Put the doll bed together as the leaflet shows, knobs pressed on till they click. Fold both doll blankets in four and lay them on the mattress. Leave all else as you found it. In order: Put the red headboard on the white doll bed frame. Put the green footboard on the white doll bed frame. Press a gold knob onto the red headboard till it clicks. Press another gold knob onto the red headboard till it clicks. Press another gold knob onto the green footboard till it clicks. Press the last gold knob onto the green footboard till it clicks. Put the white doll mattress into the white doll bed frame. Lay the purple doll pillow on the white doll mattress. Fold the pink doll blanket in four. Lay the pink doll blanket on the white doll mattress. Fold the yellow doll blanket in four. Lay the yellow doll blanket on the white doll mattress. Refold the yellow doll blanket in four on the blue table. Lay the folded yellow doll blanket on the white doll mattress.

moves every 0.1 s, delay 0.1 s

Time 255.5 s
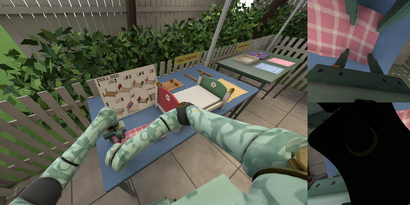C543 R460646303476587542588501548048e534579313 L451647321500600501412500452055e424598253 E478543

R503504501500500498490 L501503500500500500490
R503504502500500499490 L501503500500500500490
R503504502499501499490 L501503500499500500490
R503504502499501499490 L501503500499500500490
R503504501500500499490 L501503500500500500490
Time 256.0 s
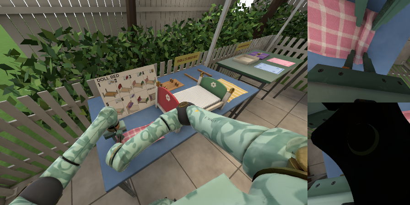C543 R460646303476587542588501548024e535579313 L451647321500600500412500452026e425598254 E478543

R503504501500500499490 L501503500500500500490
R503504501500500498493 L502503500500500500492
R503504501500500498493 L502503500499500500492
L501503500499500500495
R502503501 L500502500500500499495
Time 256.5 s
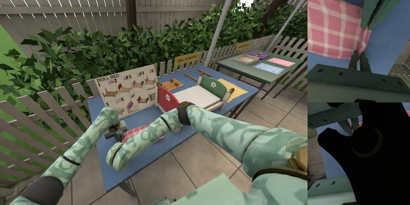C543 R461646304476587543588500548004e535579314 L452647321500600501412500452009e426598254 E478543

R502502500 L500501500
R501494499e498493503 L498493499e501501499
R500484499 L497484499
R498478498 L497479499
R498479497 L497478499500500501490
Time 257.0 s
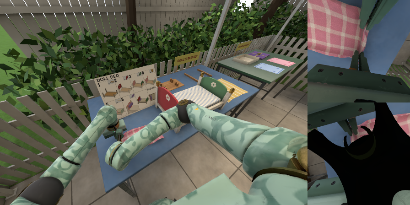C543 R461643303477588542588500548004e534577314 L452643321501600500412501452004e425598253 E478543

R498487498 L497486499
hold
R500499499
hold
R502496500 L501496501
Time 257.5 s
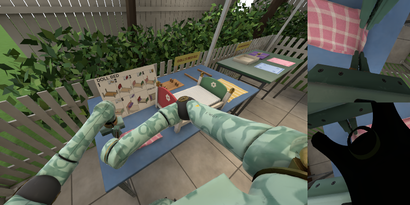C543 R460637303477588542588499548004e533574315 L451638320500600500412500453004e424597254 E478543

R508481503 L507480505
R515464507 L514463508
R518456508 L517455510e496470523
R517455508 L517453510e490460526
R517454508 L516452510500499500500e492456526
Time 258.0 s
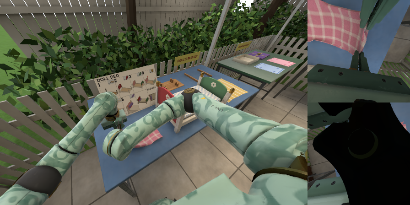C543 R465624306477587543588500548004e538566320 L456625323500600500412500453004e423589261 E478543

R518452509 L517450510e497453524
R519450509 L518448511e501451522
R519449508 L519447510
R518450506499500500500 L517448508501499499500
R517453504500497500500 L515451505501496499500
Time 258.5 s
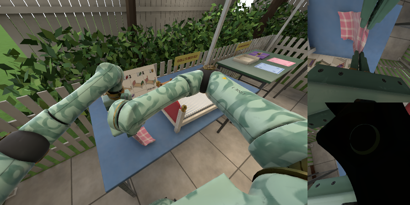C543 R475597311477587543588500548004e549546325 L466598328500600500412500452004e423564273 E478543

R516466502501488499500 L508463499502488500500
R514478502502479498500 L501475494503479500500
R511485502503476498500 L497482492503475499500
R510486502503475499500 L496484490503474499500
R510487501503475499500 L497484488503474500500
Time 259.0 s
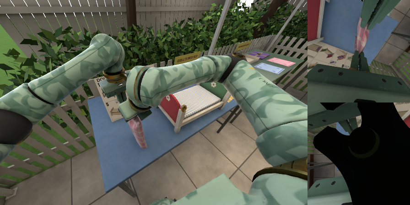C543 R483580313467586538572497570004e564540326 L470581327501600504428503431004e421548275 E478543

R509487500503475499500 L498484486503474500500e486482494
R508487500503475499500 L498484485503474500500
R508486499503475499500 L499484484503474500500
R508485499503475499500 L501484482503474500500
R508484498503475499500 L503483480503474500500
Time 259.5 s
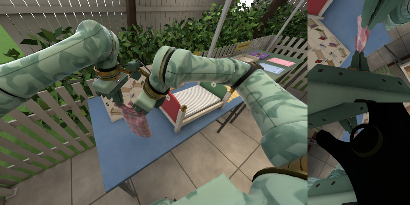C543 R488573313453585524532491595004e579545324 L469572320499600510469509405004e414537272 E478543

R508482496503474499500e511505496 L504481479503474499500
R508480495503474499500 L505480478503474499500
R507480494503475499500 L507479476503474500500
R507479493503475499500 L509479474502474500500
R507478492503475499500 L511478473502474499500e506465488
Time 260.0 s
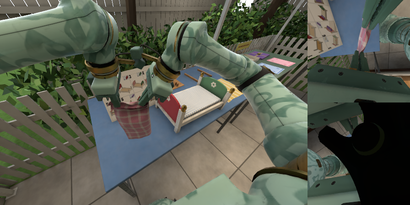C543 R492563311447585504484485598004e585547322 L473563308494599514516515402004e412520268 E478543

R507477491503475499500 L512477473503475499500
R505477490503475499500 L512477474503475500500
R505478490503477499500 L512479475502476500500
R503486494502486500500 L508487484501484500500
R501495498501495500500
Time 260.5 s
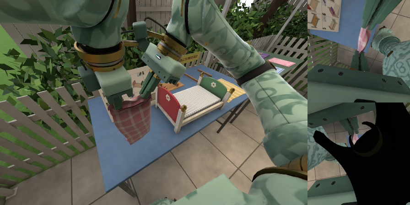C543 R495551306451586485441481579004e582542323 L479552295488598516558520421004e417500260 E478543

hold
L499500499
hold
hold
R501496500e501494499 L500495499e501493496
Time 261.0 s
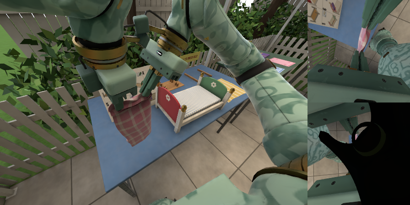C543 R495550306452586483438480576004e582541323 L480551294488598515562520424004e419498259 E478543

R500489500e504483496 L500488499e503481491
R501481499e506473494 L500481498e505472488
R502475498e506468493 L501476497e505469487
R501475499e504470494 L500474498501500500500e505471488
R500478500e503474495 L499477500e503475491
